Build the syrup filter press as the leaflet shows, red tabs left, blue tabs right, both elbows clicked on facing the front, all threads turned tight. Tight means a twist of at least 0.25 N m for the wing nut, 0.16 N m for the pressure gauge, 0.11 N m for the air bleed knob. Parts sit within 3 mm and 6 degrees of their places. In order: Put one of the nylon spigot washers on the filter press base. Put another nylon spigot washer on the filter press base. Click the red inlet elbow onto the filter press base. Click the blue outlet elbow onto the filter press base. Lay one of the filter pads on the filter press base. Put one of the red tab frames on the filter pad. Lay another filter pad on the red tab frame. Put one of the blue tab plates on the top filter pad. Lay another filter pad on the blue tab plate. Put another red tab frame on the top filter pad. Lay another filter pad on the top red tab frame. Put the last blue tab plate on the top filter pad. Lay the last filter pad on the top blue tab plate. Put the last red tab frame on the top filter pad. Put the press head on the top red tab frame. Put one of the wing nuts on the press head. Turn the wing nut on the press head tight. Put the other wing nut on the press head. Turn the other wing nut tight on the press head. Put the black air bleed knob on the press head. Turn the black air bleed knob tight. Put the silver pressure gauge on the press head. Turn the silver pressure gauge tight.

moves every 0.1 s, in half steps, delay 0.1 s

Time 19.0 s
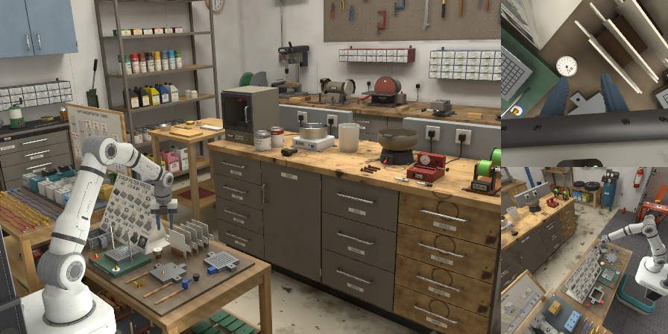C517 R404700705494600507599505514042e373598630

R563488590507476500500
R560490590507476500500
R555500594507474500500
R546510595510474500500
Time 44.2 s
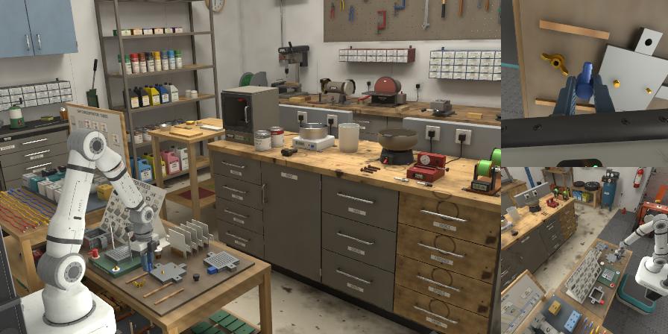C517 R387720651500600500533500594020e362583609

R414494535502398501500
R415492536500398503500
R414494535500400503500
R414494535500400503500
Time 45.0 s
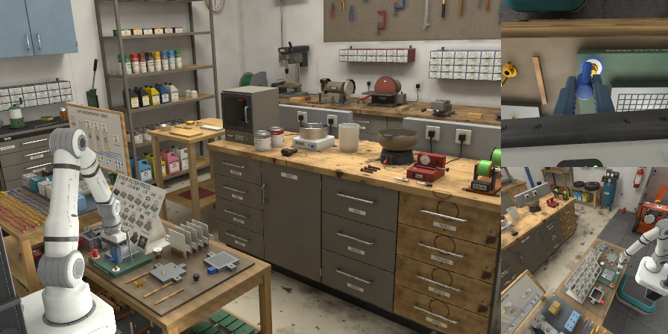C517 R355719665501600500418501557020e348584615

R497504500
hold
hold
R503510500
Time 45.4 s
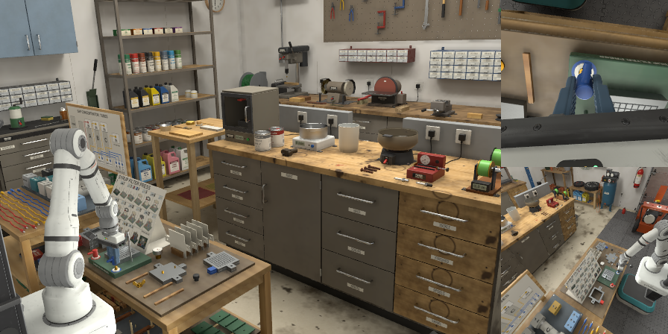C517 R354720665500600501415499553020e348584615

R503516500
R502520501
R500518500
hold
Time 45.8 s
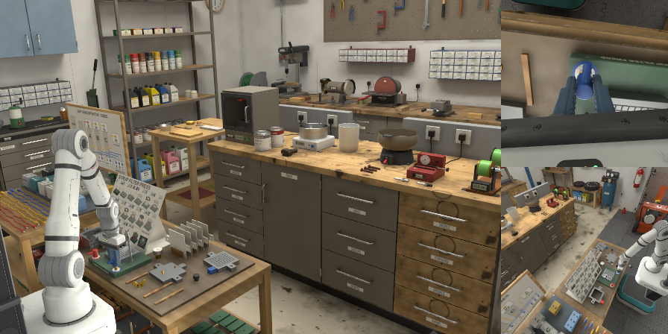C517 R354723665500600501416500554020e349585618

R500506500
R500504500497500500500
hold
hold
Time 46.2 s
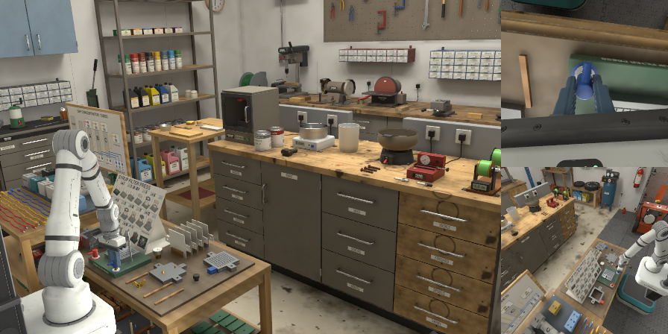C517 R354724665500600500416500554020e349586619

R501512498
R501524498
R500530497
R500528497500500500500
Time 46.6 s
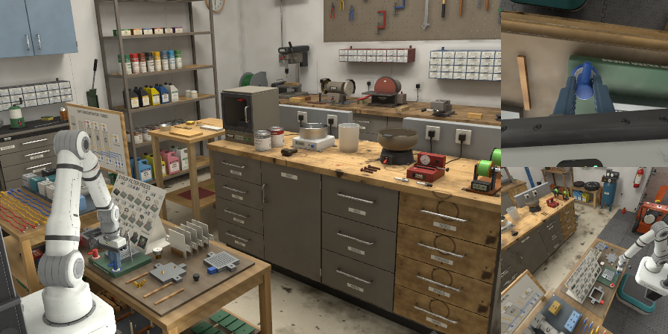C517 R354726665500600500416500554020e349587621

R500528497
hold
hold
R500516497
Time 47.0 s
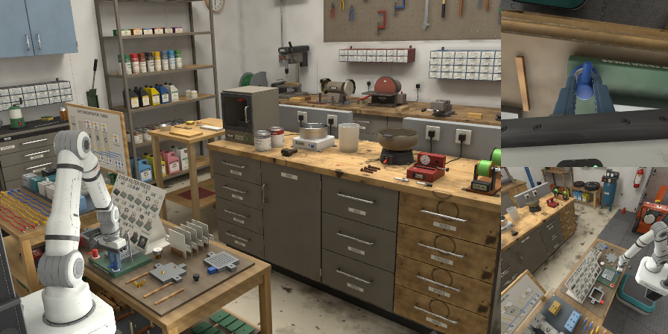C517 R354726665500600501416500554020e349587621

R500506500
R500502500
R500500500
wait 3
R500500500499500502518
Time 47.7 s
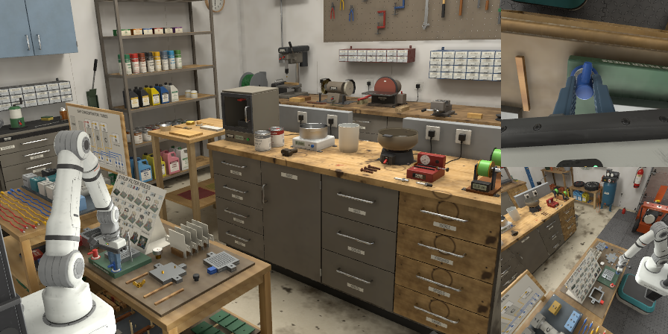C517 R354726665500600501416500554020e349587620

hold
hold
hold
R500502500500500500500
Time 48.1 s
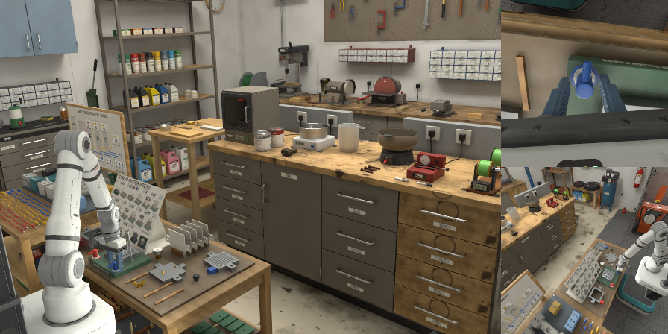C517 R354726665500600500416499554038e349587620

hold
R498490499
R498468499
R501448498500504500500
R504436501500514500500
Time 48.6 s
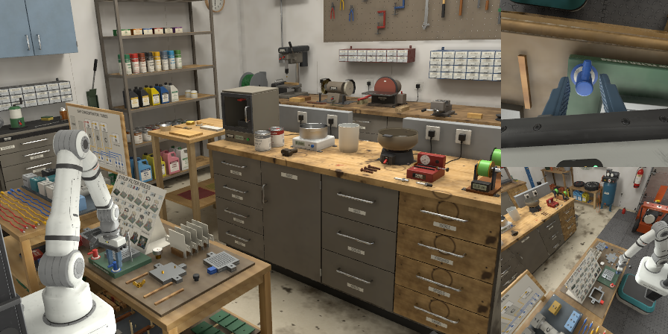C517 R354721665500600500416500554038e349584615

R523440502500532500500
R555450506500558500500
R586462509500576500500
R602468511498584499500
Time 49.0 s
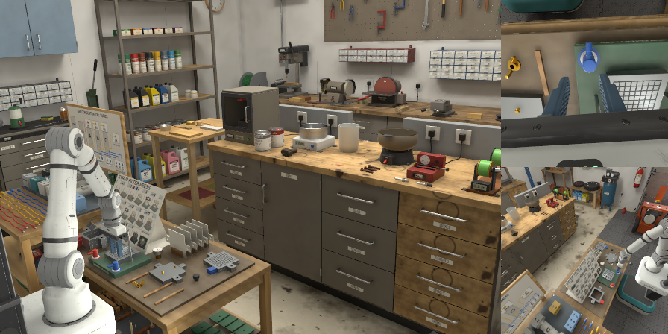C517 R359710666500600501430499571038e349581607

R605474514498586499500
R607478518498588499500
R604480531498588499500
R599482544498586499500
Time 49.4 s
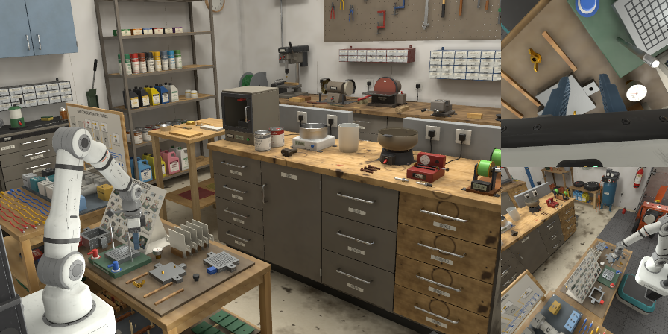C517 R381703668500600500484500599038e357581606

R592486561498586499500
R581492576500588497500
R561496578500578497500
R541500568501558498500
